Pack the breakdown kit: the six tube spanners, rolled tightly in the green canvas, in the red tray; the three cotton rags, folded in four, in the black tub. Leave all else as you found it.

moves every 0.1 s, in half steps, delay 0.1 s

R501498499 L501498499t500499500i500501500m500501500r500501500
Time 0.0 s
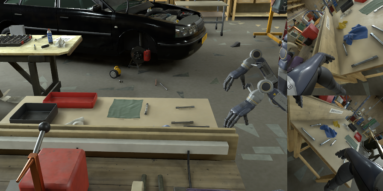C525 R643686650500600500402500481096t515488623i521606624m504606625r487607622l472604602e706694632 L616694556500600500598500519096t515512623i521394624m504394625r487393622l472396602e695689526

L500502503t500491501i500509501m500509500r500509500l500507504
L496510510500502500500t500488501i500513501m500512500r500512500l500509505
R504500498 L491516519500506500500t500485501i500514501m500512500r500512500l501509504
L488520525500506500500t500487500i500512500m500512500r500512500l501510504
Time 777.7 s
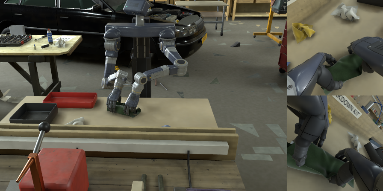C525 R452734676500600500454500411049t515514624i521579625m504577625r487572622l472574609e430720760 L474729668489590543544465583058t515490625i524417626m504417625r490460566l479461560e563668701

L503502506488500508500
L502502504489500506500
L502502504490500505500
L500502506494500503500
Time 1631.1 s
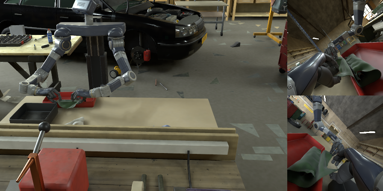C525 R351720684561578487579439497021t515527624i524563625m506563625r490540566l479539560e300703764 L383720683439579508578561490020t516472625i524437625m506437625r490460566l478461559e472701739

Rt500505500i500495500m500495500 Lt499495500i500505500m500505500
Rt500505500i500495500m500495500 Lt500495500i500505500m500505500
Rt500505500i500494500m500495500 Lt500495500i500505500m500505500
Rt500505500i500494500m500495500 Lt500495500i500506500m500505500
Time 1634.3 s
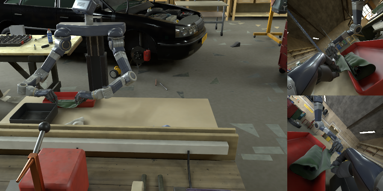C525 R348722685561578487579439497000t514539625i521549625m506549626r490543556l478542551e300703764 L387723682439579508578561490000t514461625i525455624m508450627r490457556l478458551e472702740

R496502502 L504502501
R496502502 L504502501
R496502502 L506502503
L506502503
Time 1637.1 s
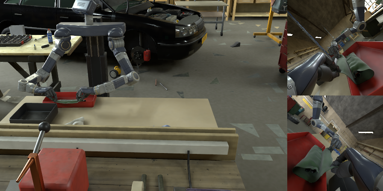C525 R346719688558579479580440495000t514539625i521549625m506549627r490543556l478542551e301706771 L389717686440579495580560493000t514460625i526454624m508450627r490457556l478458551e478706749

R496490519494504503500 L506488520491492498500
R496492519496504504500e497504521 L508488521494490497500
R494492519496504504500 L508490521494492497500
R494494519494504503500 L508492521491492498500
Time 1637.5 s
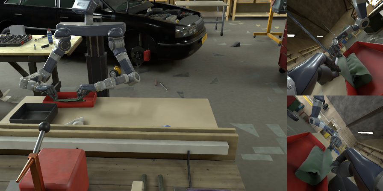C525 R346717692555579475581442495000t514540625i521549625m506550627r490543556l478542551e301708776 L389715691441580487581558494000t514460625i526454624m508450627r490457556l478458551e479709755

R495496520494504503500 L509494522491492498500
R495498520496504504500 L511494524493492496500
R495498520496504504500 L509496522493494496500e507508528
R492500520496504504500 L509500522493496496500
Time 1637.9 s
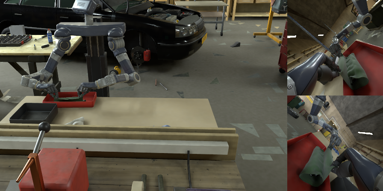C525 R347717695553579471582443496000t514540625i521549625m506550627r490543556l478542551e303711781 L389715695444580479582557495000t514460625i526453624m508450627r490457556l478458551e479712762

R492500520496504504500 L511502521493496496500
R494502519495506506500 L511504521493494496500
R494502519 L511504521493494496500
R492504520496504504500 L511504521494494497500
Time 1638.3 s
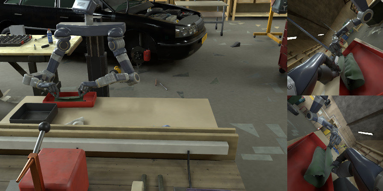C525 R347718699551580467583445495000t514540625i521550625m506550627r490543556l478542551e306713786 L390716700446580474583555495000t515459625i526453625m508449627r490457556l478458551e477716770

R491506519493504505500 L512506519494496497500
R492506517495506506500 L511508518493496496500
R492506517495506506500 L511510518494496495500
R492506514 L511510518494496495500
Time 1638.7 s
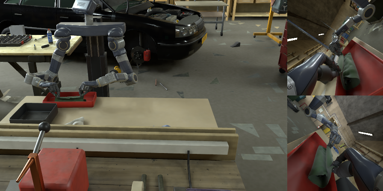C525 R347719703548579463584447495000t514540625i521550625m506550627r490543556l478542551e311716790 L390718704447579469584554494000t515459625i526453625m508449627r490457556l478458551e473719778

R491506513496504504500 L511508515496496496500
R491506510496504504500 L512504511497496497500
R492502506 L512504505
R492500503499504504500 L510502504498498496500m496517490
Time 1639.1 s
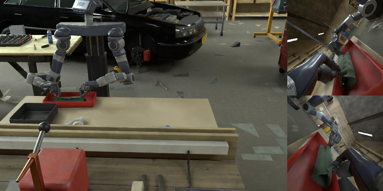C525 R347720705547579460585447496000t514540625i521550625m506550627r490543556l478542551e314718793 L390719706448579466585553495000t515459625i526452625m508448628r490457556l478458551e469721783

R490500502
hold
hold
hold
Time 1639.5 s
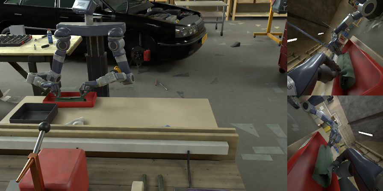C525 R347721705546579460585448495000t514540625i521550625m506550627r490543556l478542551e315718793 L390720706449579466585552494000t515459625i526452625m507448628r490457556l478458551e468721784

hold
hold
hold
hold
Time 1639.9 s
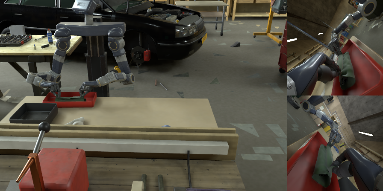C525 R347721705546579460585448495000t514540625i521550625m506550627r490543556l478542551e315718793 L390720706449579466585552494000t515459625i526452625m507448628r490457556l478458551e468721784

hold
hold
hold
hold
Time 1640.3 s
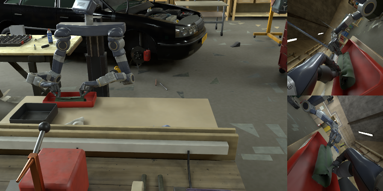C525 R347721705546579460585448495000t514540625i521550625m506551627r490543556l478542551e315718793 L390720706449579466585552494000t515459625i526452625m507448628r490457556l478458551e468721784

hold
hold
hold
hold
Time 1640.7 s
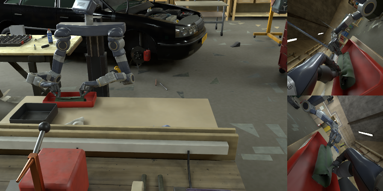C525 R347721705546579460585448495000t514540625i521550625m506551627r490543556l478542551e315718793 L390720706449579466585552494000t515459625i526452625m507448628r490457556l478458551e468721784

hold
hold
hold
hold
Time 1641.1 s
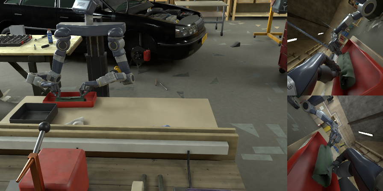C525 R347721705546579460585448495000t514540625i521550625m506551627r490543556l478542551e315718793 L390720706449579466585552494000t515459625i526452625m507448628r490457556l478458551e468721784

hold
hold
hold
hold
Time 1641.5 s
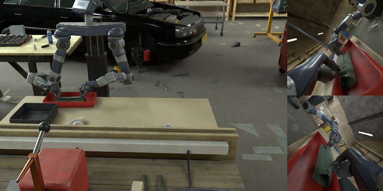C525 R347721705546579460585448495000t514540625i521550625m506551627r490543556l478542551e315718793 L390720706449579466585552494000t515459625i526452625m507448628r490457556l478458551e468721784

hold
hold
hold
hold
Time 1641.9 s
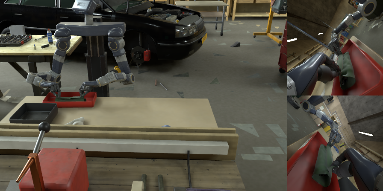C525 R347721705546579460585448495000t514540625i521550625m506551627r490543556l478542551e315718793 L390720706449579466585552494000t515459625i526452625m507448628r490457556l478458551e468721784

hold
hold
hold
hold
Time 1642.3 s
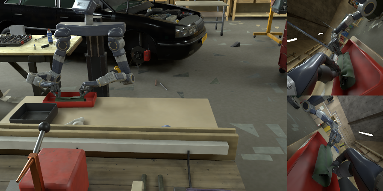C525 R347721705546579460585448495000t514540625i521550625m506551627r490543556l478542551e315718793 L390720706449579466585552494000t515459625i526452625m507448628r490457556l478458551e468721784

hold
hold
hold
hold
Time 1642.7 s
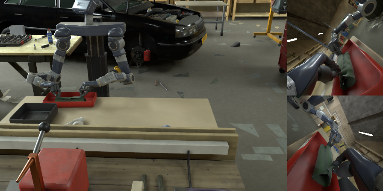C525 R347721705546579460585448495000t514540625i521550625m506551627r490543556l478542551e315718793 L390720706449579466585552494000t515459625i526452625m507448628r490457556l478458551e468721784

hold
hold
hold
hold
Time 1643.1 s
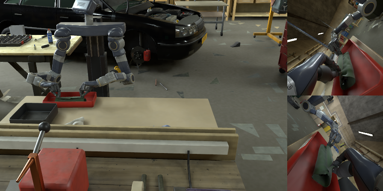C525 R347721705546579460585448495000t514540625i521550625m507551627r490543556l478542551e315718793 L390720706449579466585552494000t515459625i526452625m507448628r490457556l478458551e468721784

hold
hold
hold
hold
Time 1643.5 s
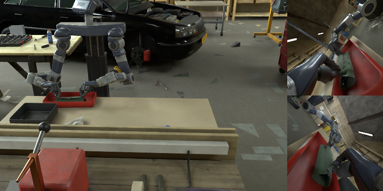C525 R347721705546579460585448495000t514540625i521550625m507551627r490543556l478542551e315718793 L390720706449579466585552494000t515459625i526452625m507448628r490457556l478458551e468721784

R490500499503500500500 L511502497503502500500
R490502496507498498500e471488490 L511504497508504500500
R490504493511496500500 L511508494511504500500
R490504493511494500500 L510508493511506500500
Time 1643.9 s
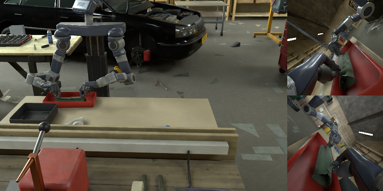C525 R347721705548580465585447495000t514540625i521550625m506551627r490543556l478542551e311716791 L390721706448580471585553495000t515459625i527452625m507448627r490457556l478458551e471720780

R490502493511494500500 L510506493511508500500
R490502493511496500500 L508506494511506500500
R490502496508498500500 L508504494511504500500
R491500498506498500500 L508502497
